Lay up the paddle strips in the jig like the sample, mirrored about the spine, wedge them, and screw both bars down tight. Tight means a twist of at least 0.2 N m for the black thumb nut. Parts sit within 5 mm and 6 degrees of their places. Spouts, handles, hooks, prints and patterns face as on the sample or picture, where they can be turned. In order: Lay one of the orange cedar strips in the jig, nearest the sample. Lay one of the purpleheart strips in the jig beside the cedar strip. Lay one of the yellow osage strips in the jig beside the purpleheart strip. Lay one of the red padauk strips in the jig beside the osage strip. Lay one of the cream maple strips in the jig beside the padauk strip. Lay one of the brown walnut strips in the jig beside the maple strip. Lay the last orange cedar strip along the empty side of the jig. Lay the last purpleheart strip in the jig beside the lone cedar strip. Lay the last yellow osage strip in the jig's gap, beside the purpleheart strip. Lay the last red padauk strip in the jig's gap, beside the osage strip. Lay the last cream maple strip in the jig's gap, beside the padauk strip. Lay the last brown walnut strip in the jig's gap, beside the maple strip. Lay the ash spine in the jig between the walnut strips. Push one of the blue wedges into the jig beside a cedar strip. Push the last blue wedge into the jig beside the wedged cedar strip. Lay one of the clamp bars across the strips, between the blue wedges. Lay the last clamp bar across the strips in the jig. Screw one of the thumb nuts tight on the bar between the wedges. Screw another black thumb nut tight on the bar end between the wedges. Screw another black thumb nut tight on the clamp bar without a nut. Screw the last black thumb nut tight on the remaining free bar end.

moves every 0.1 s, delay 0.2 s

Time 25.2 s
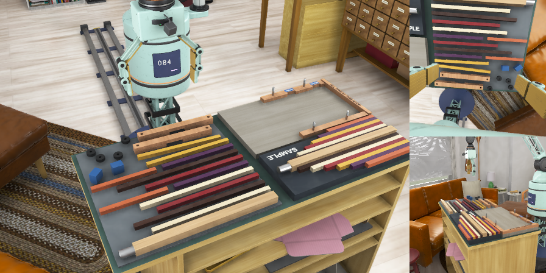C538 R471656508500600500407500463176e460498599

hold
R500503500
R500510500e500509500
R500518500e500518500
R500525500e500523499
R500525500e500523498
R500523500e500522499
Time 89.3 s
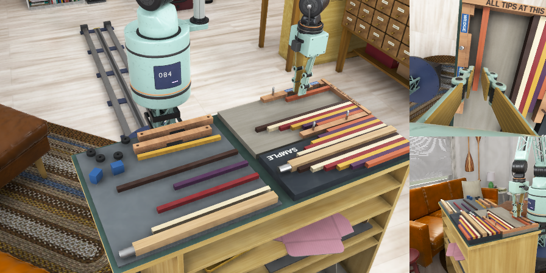C538 R592714604500600500544500410020e544528634

R463498460
R463500459
R463501459
R463500459
R463500458
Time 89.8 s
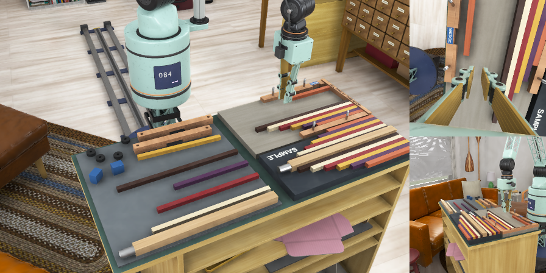C538 R574712584500600501544501410020e531525622

R463500458
R463500459
R463500459
R463500459
R463501459
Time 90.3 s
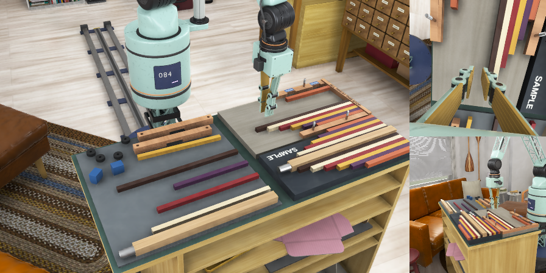C538 R554712562501600501544501410020e518525608

R463501459
R463500458
R463500459
R463500459
R463500458
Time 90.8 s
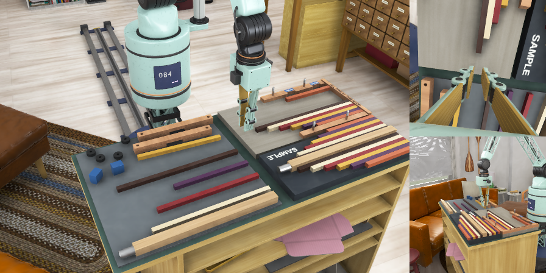C538 R534712541501600502544501410020e504527595

R463500458
R463501459
R463501459498500501500
R463500458
R463500458
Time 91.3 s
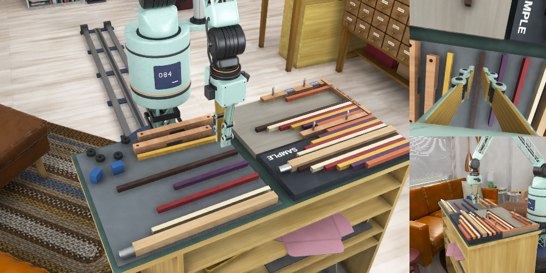C538 R514712519501600502544501410020e490531584

R463501459
R463501459
R463500459
R465501460
R467502462
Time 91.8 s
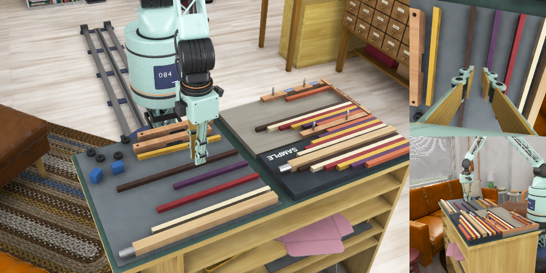C538 R493712497501600501544501410020e477538573

R477509473
R488513485
R496510495
hold
hold
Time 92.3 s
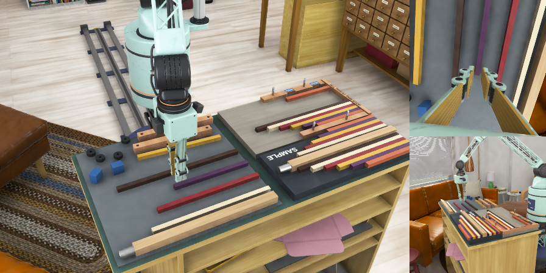C538 R481716483501600501544501410020e468546564

hold
hold
hold
R501510500
R501519500
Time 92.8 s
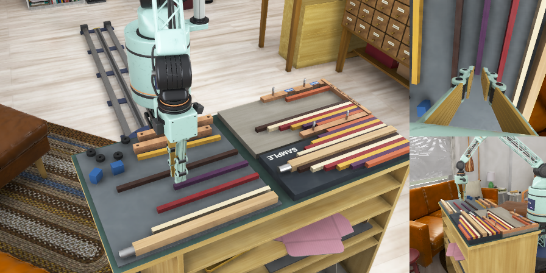C538 R481716483500600500544500410020e469546564

R500521500
R500514501500500500488
R500507500
R500503500
hold
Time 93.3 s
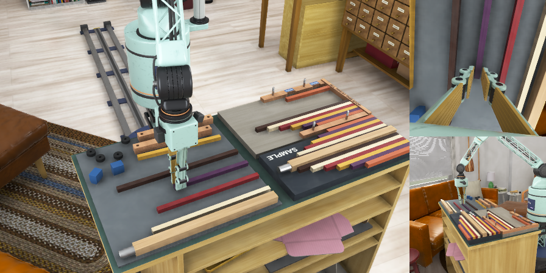C538 R481723484500600500544500410020e469550561

hold
hold
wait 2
R501489501
R503477504
R512470515
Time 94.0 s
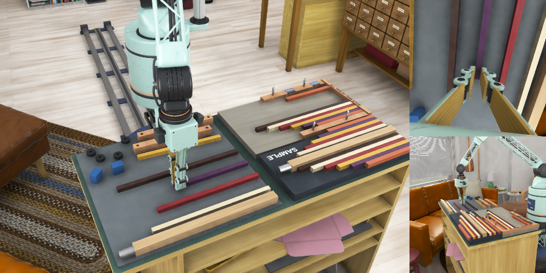C538 R481724484500600500544500410014e469550560

R522474526
R531483535
R534492539
R535500541
R535500542502500499500
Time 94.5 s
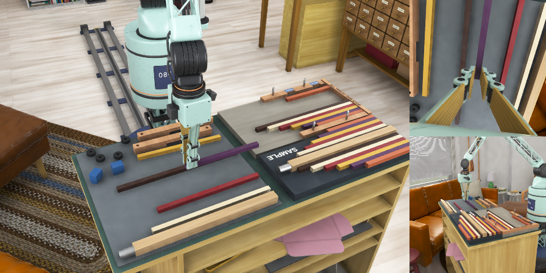C538 R491711496499600498544499410014e474539571

R536500542
R536500542
R535500542
R535500542
R536500542
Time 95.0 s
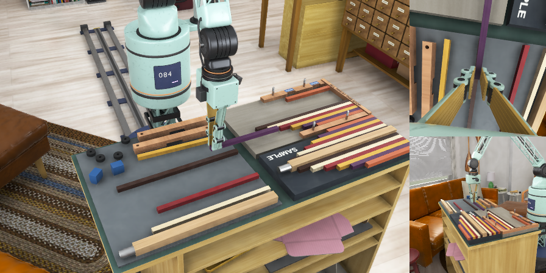C538 R510711518499600498544499410014e487531582

R536501541
R535501541
R535499542
R536500542
R535501542
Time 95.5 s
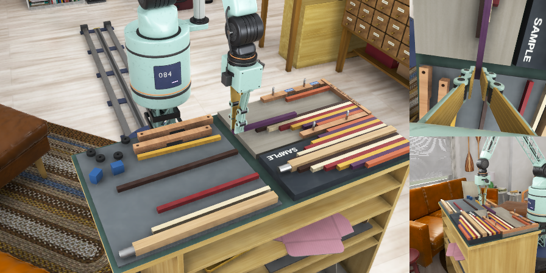C538 R530711540499600498544499410014e500526594

R536501541
R536500541
R536500541
R535500542
R535500542
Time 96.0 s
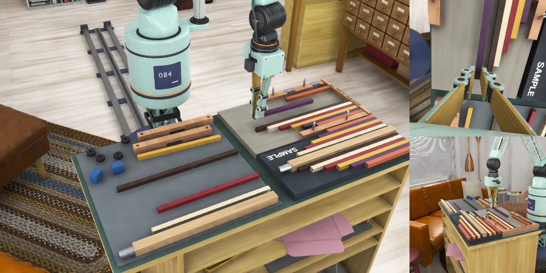C538 R549712562499600498544499410014e513524606

R536500542
R536501541
R533501538
R524503528
R515505517
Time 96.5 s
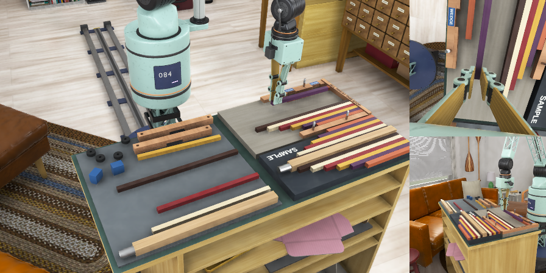C538 R568711584499600498544499410014e526522620

R507504506
R502502501
hold
hold
R501509500
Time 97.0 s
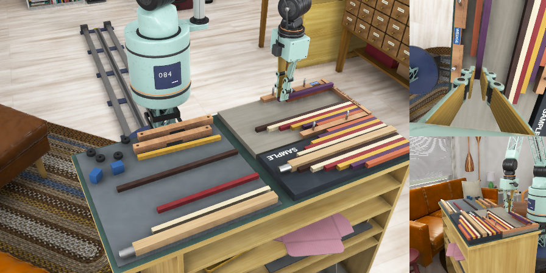C538 R573713590500600500544500410014e531523624

R501518501
R501518502
R500510504
R499504505
R498502506500500500510
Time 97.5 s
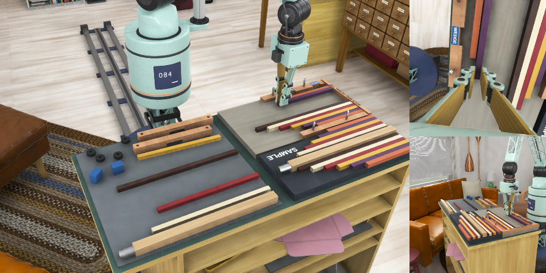C538 R574719591499600500544500410014e535527622

R498500505500500500506
R500501502501500500500
hold
hold
hold
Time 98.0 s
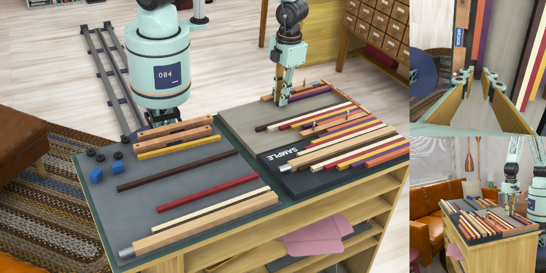C538 R573720593500600500544500410020e535527623

R498490499
R494481496
R480482488
R466492479500501500500
R456498473
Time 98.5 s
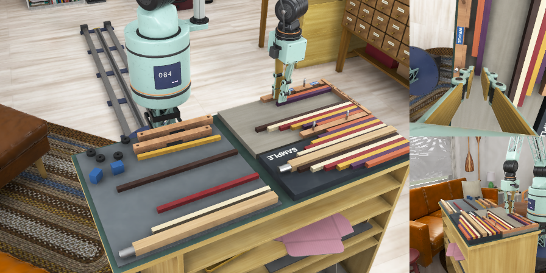C538 R571715592500600500544500410020e532525624

R453499471
R452500470500501501500
R452500470
R452500470
R451500470499501502500
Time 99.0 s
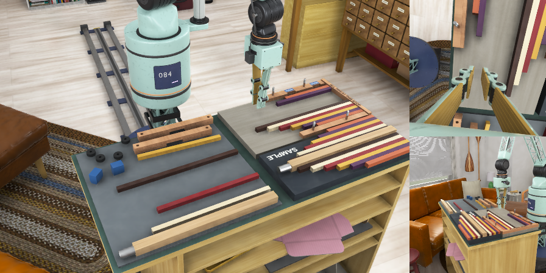C538 R548713578501600501542500409020e517521614

R452500471
R452501471499501502500
R452501471
R451500470499501502500
R451500470
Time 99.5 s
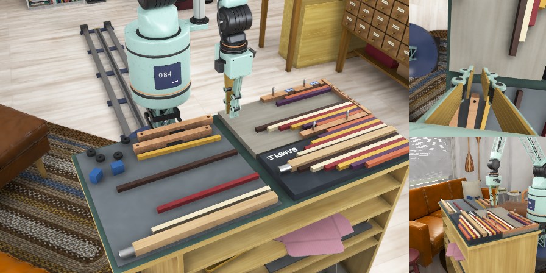C538 R522713562502600501541500409020e500520603

R452501470
R452501470499501502500
R451500470
R451500470
R451500471499501503500
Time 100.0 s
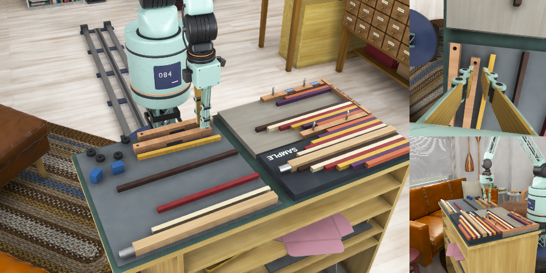C538 R496713547502600501540500408020e482521593

R452500470
R452501470499501502500
R452501470
R452501471498501502500
R453500471
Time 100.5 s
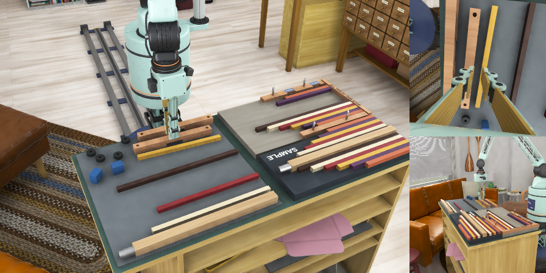C538 R470713531502600502539501408020e464524585

R456501472
R469505480
R482509489499501502500
R493507495
R498503499499500502500
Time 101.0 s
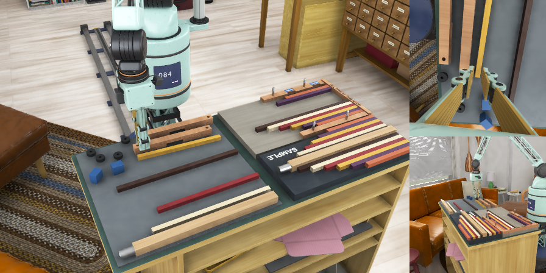C538 R449714519502600501538500407020e449528579

hold
hold
R500509498
R501517498
R501518498
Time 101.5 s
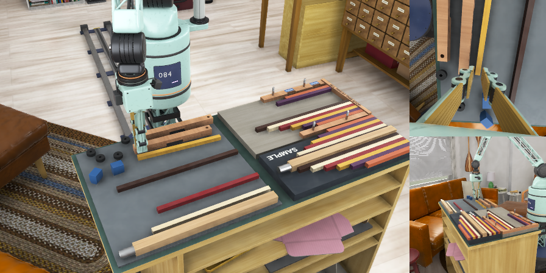C538 R448716518500600500538500407020e449529578

R501510499
R501506498
R501504497
R501503498
R501503499499500501488
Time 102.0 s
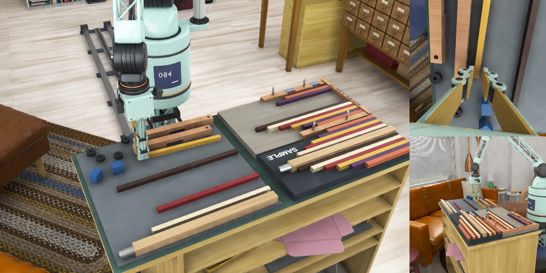C538 R449722517500600500538500407020e449534573

R501503499
R500504499500500500500
R499504499500500499497
hold
hold
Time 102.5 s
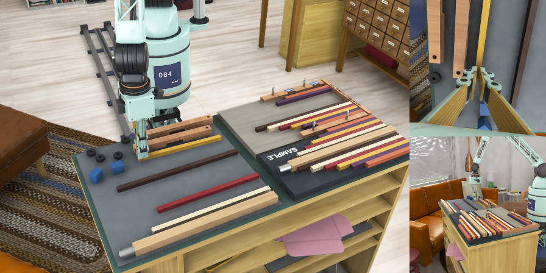C538 R449722516499600500538500407003e450534573

hold
R500504500
R500504500500500501508
hold
hold
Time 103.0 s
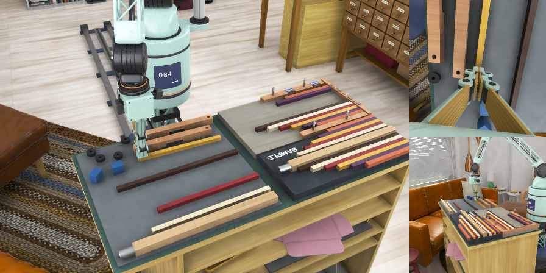C538 R449723516500600500538500407000e449534573

hold
hold
hold
R500500501
R500496501500500500514
R500490500
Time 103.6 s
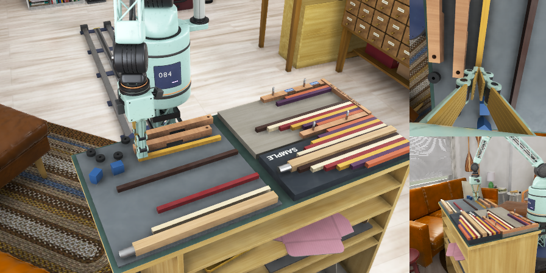C538 R449722516499600500538500407004e450534573

R500486500
R500490500
R500497500
hold
hold
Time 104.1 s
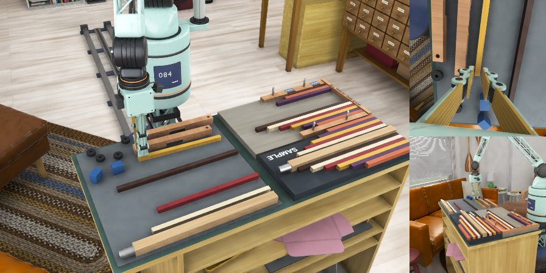C538 R449718516500600500538500407020e450531576

R500506500500499500500
R500512501500498499500
R500514501
R500510500500500500488
R501506500
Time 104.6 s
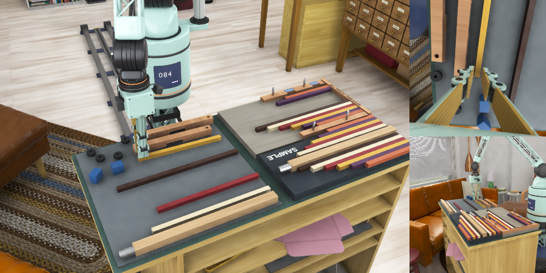C538 R449721516500600500539500408020e449533574

hold
hold
R500500500
hold
hold
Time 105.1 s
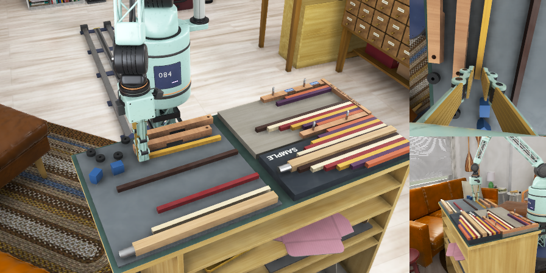C538 R449724517500600500539500408020e449535572

hold
hold
R501488500
R504476503
R517470511
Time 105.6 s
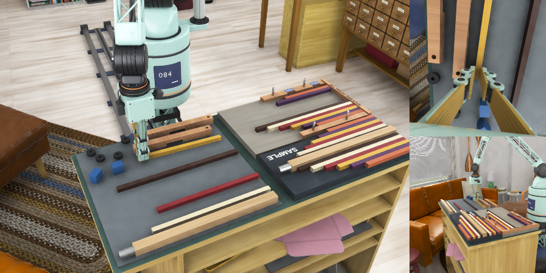C538 R449724517500600500539500408014e449535572

R532474519500499500500
R542483525
R546493528
R549500528
R549500529502499498500
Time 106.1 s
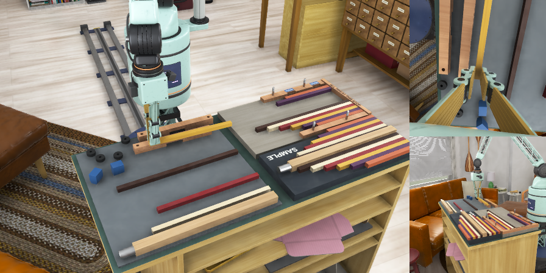C538 R461711524499600498540499408014e458525584

R549501529
R548501529502499498500
R548501529
R548500529501499498500
R549501529501499498500
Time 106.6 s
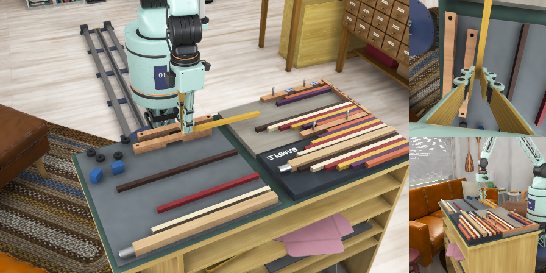C538 R487711538498600499541500409014e475521591

R549500529
R549501529502499498500
R549501529
R549501529
R549501529
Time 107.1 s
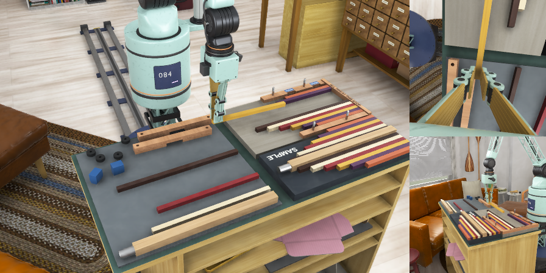C538 R513711554498600499542499409014e493520600

R549500529501499498500
R549501529
R549501529502499498500
R549501529
R549500529502499498500
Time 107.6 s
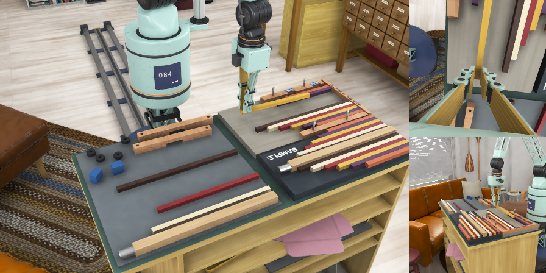C538 R539711569498600498543499410014e510520610

R546501527
R534503520
R520505512
R509504504
hold
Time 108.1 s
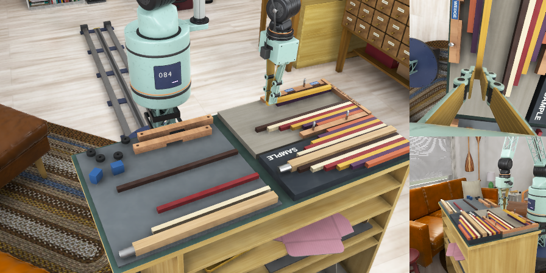C538 R563712583498600499544500410014e525522620

hold
R500500500
R501501500
R501508500
R502515501
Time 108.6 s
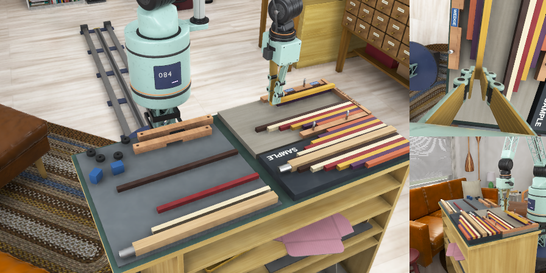C538 R565713584500600500544500410014e526523620

R502516501500500499500
R501512501
R500507502
R500504504500500500510
R500500504500500500506
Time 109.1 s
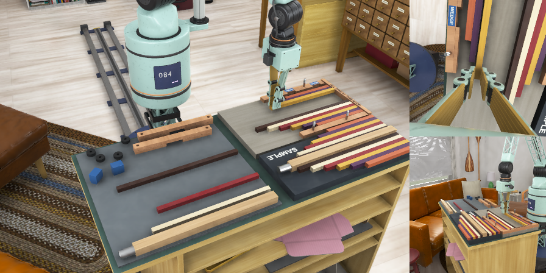C538 R566719584500600500544500410014e530527617

R500501502
hold
hold
hold
R499489499
